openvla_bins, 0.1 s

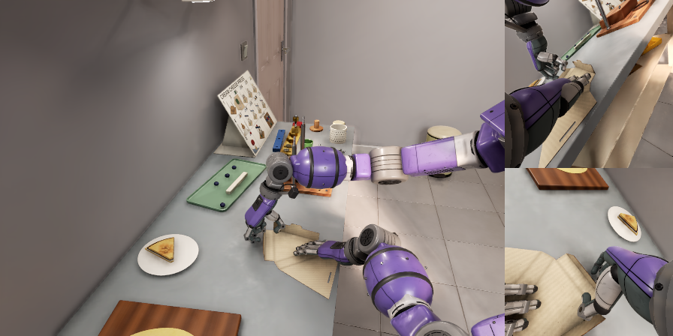R 46 203 1064, 33 78 53, -90 43 -9, 27, tips 16 18 107, 16 76 107, 6 44 74, -10 40 66. L 211 283 985, -4 84 54, 70 41 -59, 29, tips 56 -104 74, 27 -143 96, 4 -154 102, -18 -145 97. Base. Camera 703, -3 -88 -48

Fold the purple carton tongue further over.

128 128 128 128 128 128 72 128 128 128 128 128 128 128 128 128 128 128 128 128 128 128 128 128 128 39 128 128 128 128 128 128 128 128 128 128 128 128 128 128 128
